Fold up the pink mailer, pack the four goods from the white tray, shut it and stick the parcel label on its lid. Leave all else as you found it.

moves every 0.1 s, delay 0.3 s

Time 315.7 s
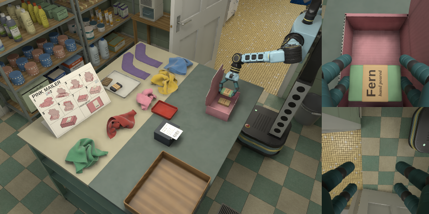C546 R821788766500600500449500414057t518463631i519536631m481537631r481463631e840700700 L610781548474585453413501549067t519541631i519459631m481456631r481544631e679696536

L501519501
L501512500
L500506500
hold
hold
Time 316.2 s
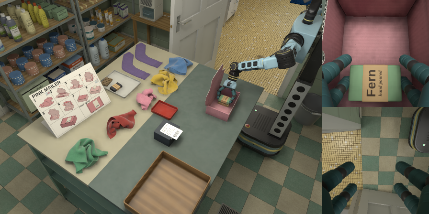C546 R821788766500600500449500414057t518463631i519536631m481537631r481463631e840700700 L610793548474585454413500550067t519541631i519459631m481456631r481544631e674702536

L500500500
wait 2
Lt500513500i500487500m500533497r500468497
Lt500518500i500482500m500525502r500475502
Lm500523503r500478503
Lm500520503r500480503
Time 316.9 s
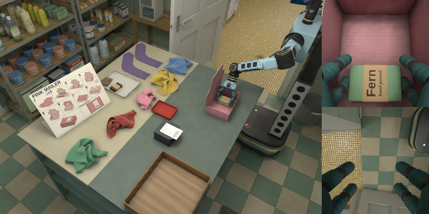C546 R821788766500600500449500414057t518463631i519536631m481537631r481463631e840700700 L610794548474585454413500550072t519545631i519456631m481456631r481544631e674702536

L500502499m500517502r500483502
Lm500514501r500486501
Lm500511501r500489501
Lm500508500r500492500
Lm500505500r500495500
Lm500502499r500498499
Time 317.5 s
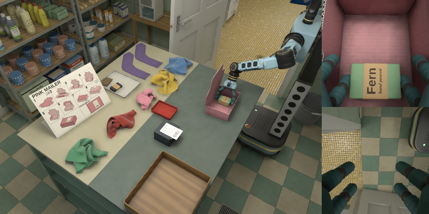C546 R821788766500600500449500414057t518463631i519536631m481537631r481463631e840700700 L611793549474585454413500550102t519559631i519441631m481455635r481545635e674702536

Lm500499499r500500499
Lm500497499r500503499
Lm500494499r500505499
Lm500491498r500508498
Lt500502500i500497500m500488498r500512498
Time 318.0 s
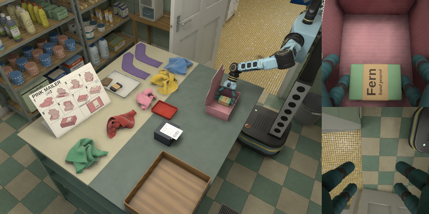C546 R821788766500600500449500414057t518463631i519536631m481537631r481463631e840700700 L610794548474585454413500550102t519559631i519441631m481453634r481547634e674702536

L500499500m500490498r500511498
Li500498500m500493498
L500499500
L500497500
L500493500m500499500
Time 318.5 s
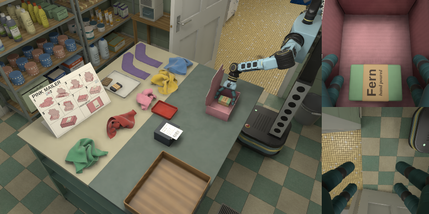C546 R821788766500600500449500414057t518463631i519536631m481537631r481463631e840700700 L610794548474585454413500550107t519561631i519438631m481440632r481560632e674702536

L500483500
L500470500
L501456500
L501444500e521476498
L501436499
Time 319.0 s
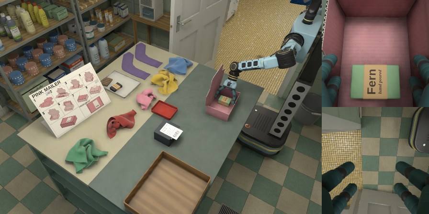C546 R821788766500600500449500414057t518463631i519536631m481537631r481463631e840700700 L610789548474585454413500550107t519561631i519438631m481438631r481561631e676699536

L500433498
L499432497
L498432496
L497431493
L496432491
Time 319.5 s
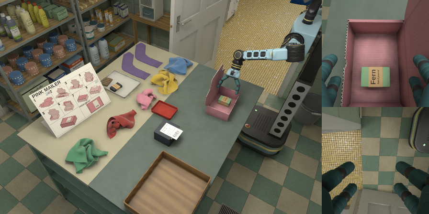C546 R821788766500600500449500414057t518463631i519536631m481537631r481463631e840700700 L610761548473585454413500550107t519561631i519438631m481438631r481561631e685689536

L496436490
L496443490
L496452491
L496461492
L497473495
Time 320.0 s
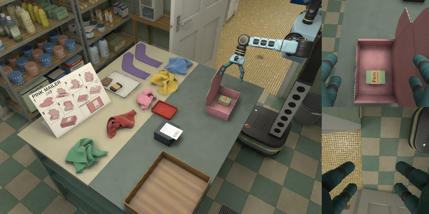C546 R821788766500600500449500414057t518463631i519536631m481537631r481463631e840700700 L609736545474585454413500550107t519561631i519438631m481438631r481561631e692684537

L498485497
hold
hold
hold
hold
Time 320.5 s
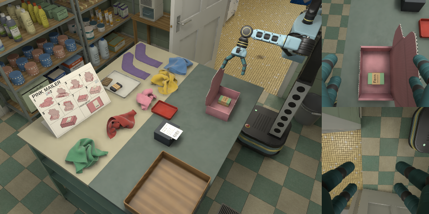C546 R821788766500600500449500414057t518463631i519536631m481537631r481463631e840700700 L608725543474585454413500550107t519561631i519438631m481438631r481561631e692682537

hold
L499501500
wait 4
B503500500
B508500500
B515500500
B522500500
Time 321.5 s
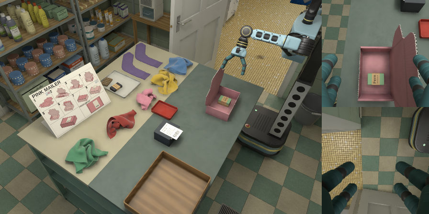C546 R821788766500600500449500414057t518463631i519536631m481537631r481463631e840700700 L608725543474585454413500550107t519561631i519438631m481438631r481561631e692682538

B528500500
B534501500
B539501500
B544500500
B549500500
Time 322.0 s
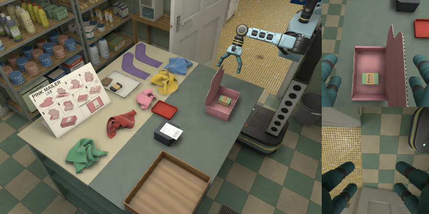C546 R812788772500600500449500414057t518463631i519536631m481537631r481463631e829700707 L599725548474585454413500550107t519561631i519438631m481438631r481561631e682682544

B554501499
B559501499
B562500500
B565500500
B568501500
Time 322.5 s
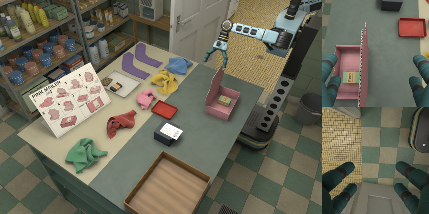C546 R791788785500600500448500414057t518463631i519536631m481537631r481463631e807700721 L578725562473585454413500550107t519561631i519438631m481438631r481561631e659682559

B570501500
B572501500
B573500499
B573500499
B573501500
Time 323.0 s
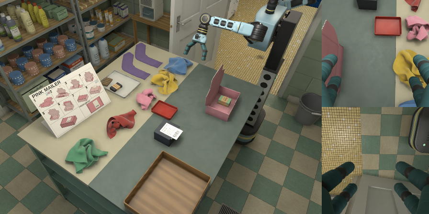C546 R762788805500600500448500414057t518463631i519536631m481537631r481463631e777700741 L549725581474585454413500550107t519561631i519438631m481438631r481561631e629682578

B573501500
B571501500
B569500499
B567501500
B565501500
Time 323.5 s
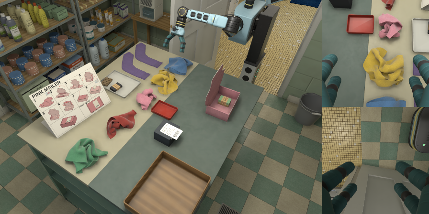C546 R730788826500600500448500414057t518463631i519536631m481537631r481463631e746700762 L516725603474585454413500550107t519561631i519438631m481438631r481561631e597682599

B561501500
B557500499
B553500500
B548500500
B543501500
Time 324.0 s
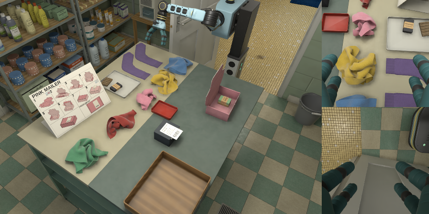C546 R701788844500600500448500414057t518463631i519536631m481537631r481463631e718700780 L487725622474585454413500550107t519561631i519438631m481438631r481561631e570682618

B537501499
B532500500
B526500500
B520500500
L502499499 B513500500
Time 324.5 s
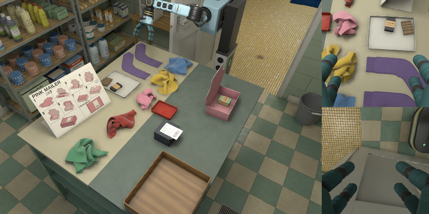C546 R682788857500600500448500415057t518463631i519536631m481537631r481463631e700700791 L468725635474585454413500550107t519561631i519438631m481438631r481561631e551682630

B507500500
hold
hold
hold
hold
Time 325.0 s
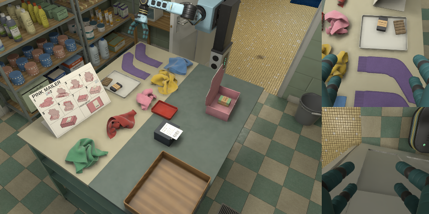C546 R676788861500600500448500415057t518463631i519536631m481537631r481463631e695700795 L462725639474585454413500550107t519561631i519438631m481438631r481561631e546682633

hold
L492509492499501500500t500493500i500507500m500507500r500494500
L484519482499502501500t500488500i500512500m500512500r500489500
L475530472498503502500t500489500i500512500m500511500r500489500
L469537466497504502500t500489500i500511500m500511500r500490500
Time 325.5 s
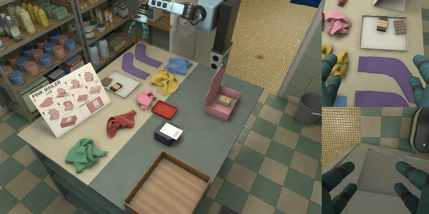C546 R676788861500600500448500415057t518463631i519536631m481537631r481463631e695700795 L462725639473585454413500550106t519561631i519439631m481439631r481561631e546682633

L466540463496505503500t500489500i500512500m500511500r500490500
L466541462496505503500t500489500i500512500m500511500r500489500
L466540463496505503500t500489500i500511500m500511500r500490500
L466540463496505503500t500488500i500512500m500511500r500489500
L466541462496505503500t500488500i500512500m500512500r500489500
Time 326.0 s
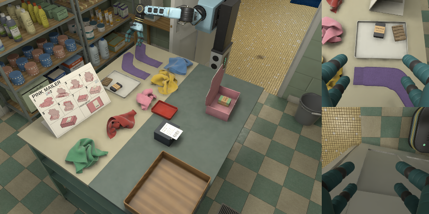C546 R676788861500600500448500415057t518463631i519536631m481537631r481463631e695700795 L449740624469582453416500555066t519540631i519458631m481457631r481543632e540688632

L466541462496505504500t500489500i500512500m500512500r500488500
L466541462496505504500t500494500i500505500m500511500r500488500
L466540463496505504500t500496500i500506500m500506500r500494500
L466540463496505503500t500498499i500503499m500502499r500497499
L466539463496505503500t500495499i500508498m500507498r500493498
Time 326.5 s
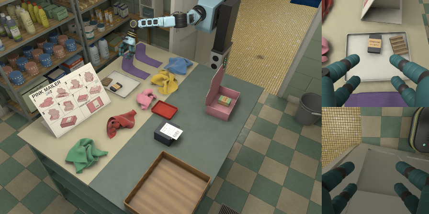C546 R676788861500600500448500415057t518463631i519536631m481537631r481463631e695700795 L436755610464580451420500559035t519524631i519473631m481472632r481529632e530699632

L471536467496504503500t500499500i500502500m500502500r500497500
L476530472497503503500t500501500r500499500
L483523479497502503500
L487517485m500499500
L493510491
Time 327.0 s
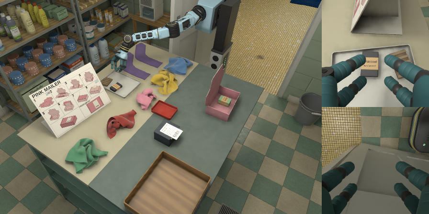C546 R676788861500600500448500415057t518463631i519536631m481537631r481463631e695700795 L422771595458576451424500565025t519520631i519479631m481479631r481521631e519720636

hold
L499501499
L500500500
hold
hold
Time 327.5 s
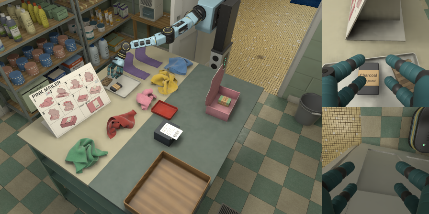C546 R676788861500600500448500415057t518463631i519536631m481537631r481463631e695700795 L418777590456575450425500566028t519522631i519478631m481478631r481522631e514728641

hold
hold
L501499501
hold
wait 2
L504513496t500499500i500501500
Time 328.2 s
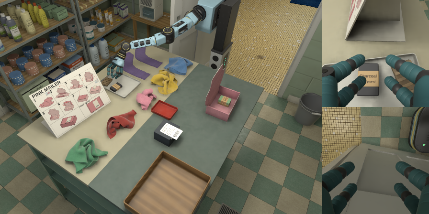C546 R676788861500600500448500415057t518463631i519536631m481537631r481463631e695700795 L418777590456574450425500566028t519522631i519478631m481478631r481522631e515728641

L507528492500499500500t500495499i500508498m500508498r500492498
L508537491t500497500i500503500m500503500r500497500
L506536493t500494498i500510497m500510497r500490497
L504529496t500501501i500499501m500499501r500501501
L502522499
L501515500t500502501
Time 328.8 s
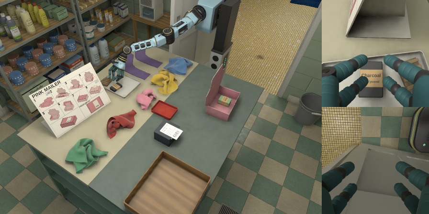C546 R676788861500600500448500415057t518463631i519536631m481537631r481463631e695700795 L420786588456574449424500565020t519518630i519482630m481482630r481518630e514732643

L501510500
hold
hold
hold
Lm500498500
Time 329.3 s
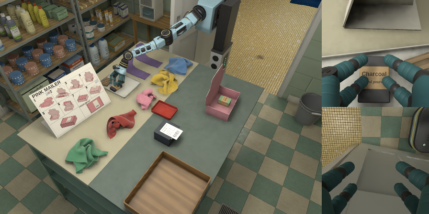C546 R676788861500600500448500415057t518463631i519536631m481537631r481463631e695700795 L420793587456574449424500565021t519519631i519482631m481482631r481518631e512735647

Lr500501500
hold
L501502500m500498501
L504501502
L508500504
L515500508m500497501
L521500512r500501501
L526500517
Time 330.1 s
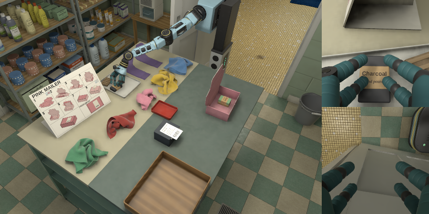C546 R676788861500600500448500415057t518463631i519536631m481537631r481463631e695700795 L421793587456574449424500565021t519519631i519482631m481482631r481519631e514735644

L530501520r500499500
L532501521m500501500r500499500
L533501519
L531501517
L527501514
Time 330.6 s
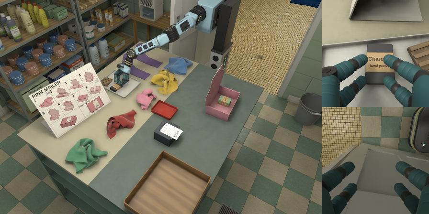C546 R676788861500600500448500415057t518463631i519536631m481537631r481463631e695700795 L430793592455573449424500565021t519519631i519481631m481479631r481520631e521716635

L521501511
L514498507
L508493504
L503490502502500497500t500512500i500488500m500489500r500512500
L502490501505500495500t500520500i500479500m500480500r500520500
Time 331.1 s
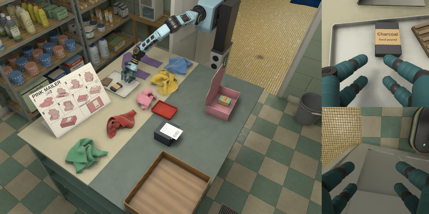C546 R676788861500600500448500415057t518463631i519536631m481537631r481463631e695700795 L440794599456574449424500565021t519519631i519481631m481480631r481519631e522703636

L501491500509500491500
L500492500512500489500
L500492500515500487500
L500492501516500487500
L500492502516500486500
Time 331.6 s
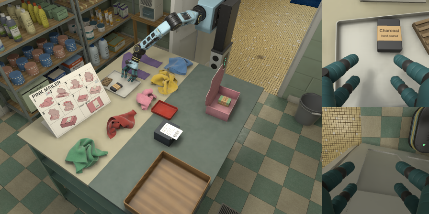C546 R676788861500600500448500415057t518463631i519536631m481537631r481463631e695700795 L442790599461580454424501565057t519537631i519464632m481464632r481536632e523700636

L500492502516500486500
L500493502515500487500
L500494502513501489500
L500495501510501492500
L501497500508500494500
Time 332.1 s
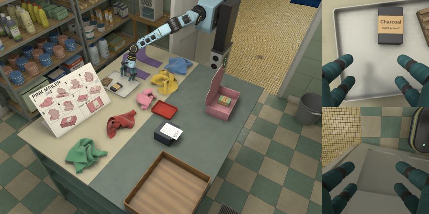C546 R676788861500600500448500415057t518463631i519536631m481537631r481463631e695700795 L442787600478594473424501565062t519539631i519461631m481461631r481539631e522710635

L502499499505499496500
hold
hold
L501500501
hold
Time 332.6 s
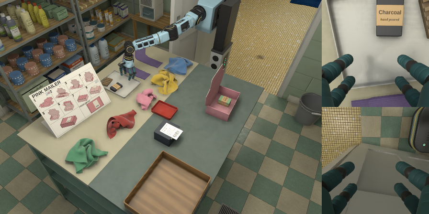C546 R676788861500600500448500415057t518463631i519536631m481537631r481463631e695700795 L442786600488598487424499565062t519539631i519461631m481461631r481539631e519722637

hold
hold
L491500495495500504500
L481501490489500509500
L469503485483500515500
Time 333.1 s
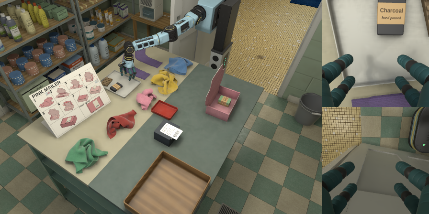C546 R676788861500600500448500415057t518463631i519536631m481537631r481463631e695700795 L442786600488598487424500565062t519539631i519461631m481461631r481539631e519722636

L463505482479500518500
L461511481477500520500
L463516481477500520500
L471522486483501515500
L481524491
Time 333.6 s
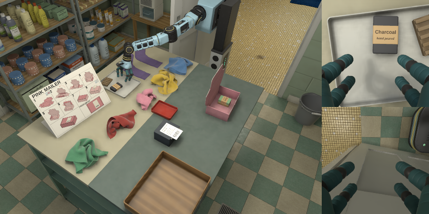C546 R676788861500600500448500415057t518463631i519536631m481537631r481463631e695700795 L433787595474591469424500565062t519539631i519461631m481461631r481539631e518727638

L490523495
L495518498t500495500i500505500m500505500r500495500
L498512500
Lt500495500i500505500
Lt500495500i500505500m500505500r500495500
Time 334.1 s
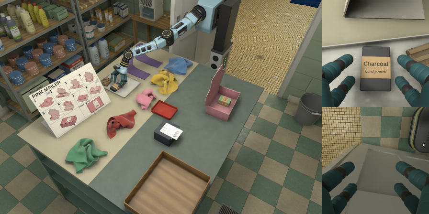C546 R676788861500600500448500415057t518463631i519536631m481537631r481463631e695700795 L423796589461580454424500565061t519538631i519461631m481461631r481539631e512736647

Lt500496500i500505500m500505500r500495500
Lt500499500i500501500m500501500r500499500
Lt500496500i500507499m500508499r500492499
Lt500491498i500515496m500516496r500484496
Lt500488497i500519495m500521495r500479495
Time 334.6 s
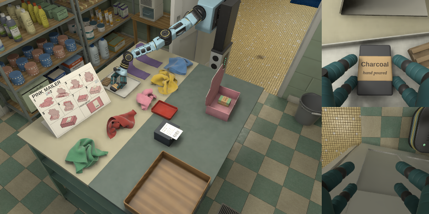C546 R676788861500600500448500415057t518463631i519536631m481537631r481463631e695700795 L423798589460579453424500565046t519531631i519468631m481466632r481533632e510737649

Lt500503501i500496501m500503500r500498500
Lt500507502m500503500
Lm500504500
Li500495501r500496500
Lm500506499r500495499
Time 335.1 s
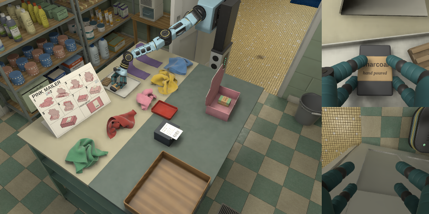C546 R676788861500600500448500415057t518463631i519536631m481537631r481463631e695700795 L422798589460579453424500565036t519527631i519475630m481467631r481532631e510737649

hold
Lm500507499r500494499
hold
L503498500500500501500m500507499r500493499
L507497502m500508499
L515496506r500492499
L524496513m500509499
L532498521r500491499
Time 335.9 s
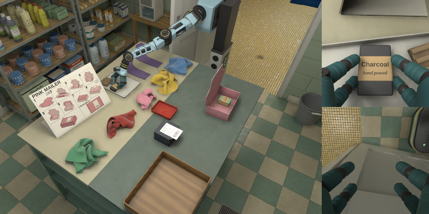C546 R676788861500600500448500415057t518463631i519536631m481537631r481463631e695700795 L423798589460579453424500565042t519529631i519471631m481468631r481532631e513737646

L539501526m500509499e505421489
L543504527m500510498r500490498
L544503522
L539501517r500489498
L530501512m500511498
